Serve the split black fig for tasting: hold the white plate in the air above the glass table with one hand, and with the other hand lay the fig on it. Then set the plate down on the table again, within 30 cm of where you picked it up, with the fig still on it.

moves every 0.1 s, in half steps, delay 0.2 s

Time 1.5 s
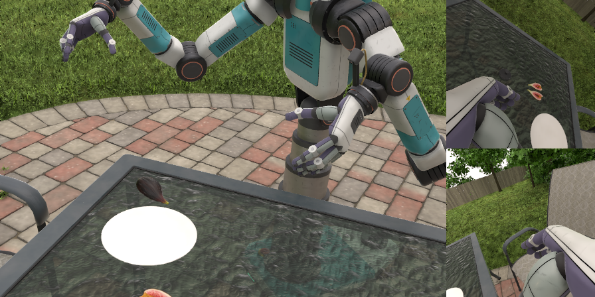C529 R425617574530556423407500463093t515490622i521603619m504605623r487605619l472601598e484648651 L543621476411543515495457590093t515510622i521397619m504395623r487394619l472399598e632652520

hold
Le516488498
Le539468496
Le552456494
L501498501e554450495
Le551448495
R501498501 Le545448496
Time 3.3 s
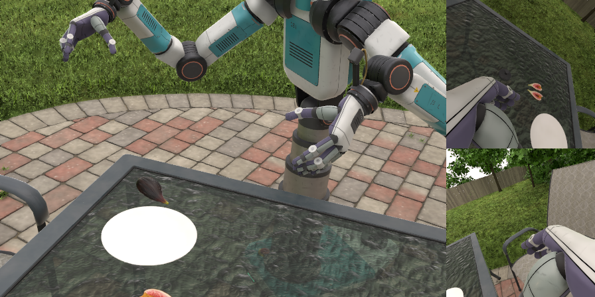C529 R425617574530556423407500463093t515490622i521603619m504605623r487605619l472601598e485648652 L543621476411542515495457590093t515510622i521397619m504395623r487394619l472399598e650634519

Le451552506
Le448550506
Le445546506
Ri500499500m500499500 L500500500t500499500i500501500m500501500r500501500e444544505
R505504494501498501500t500504500i500496501m500496500r500496500l500497502 L484506496494502497500t500496500i500504501m500504500r500504500l500503502e456526497
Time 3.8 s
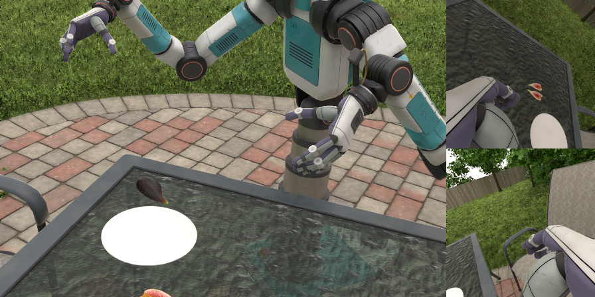C529 R425617574530556423407500463093t515490622i521603619m504605623r487605619l472601598e485648651 L543621476411542515495457590093t515510622i521397619m504395623r487394619l472399598e637648520

R514510485502498504500t500508500i500494502m500493500r500493500l500495503 L462514491487504491500t500493500i500506502m500507500r500507500l500505503e477502481
R520514478502496507500t500510500i500492503m500490500r500490500l500493504 L443520488478506485500t500490500i500508503m500510500r500510500l500507504e488484466
R526520472503494508500t500510500i500493502m500489500r500490500l501492504 L432526488473508483500t500490500i500507502m500511500r500510500l501508504
R531526466506494508500t500510500i500493502m500489500r500490500l501492503 L428530492471508481500t500489500i500507502m500511500r500511500l501508503
R534528461506492511500t500504500m500495500r500496500l500496502 L432530497468508481500t500489500i500508501m500511500r500511500l500509503
